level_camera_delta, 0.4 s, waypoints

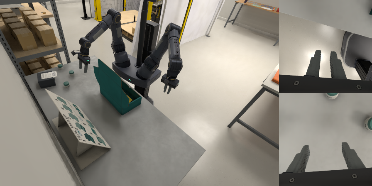R -395 756 1022, -18 97 -18, -72 0 69, 62. L 266 704 770, 0 100 0, -79 0 61, 18. Base. Camera 885, 7 69 72, 99 -10 0

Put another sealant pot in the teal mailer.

R381545422500492500500 L500500500
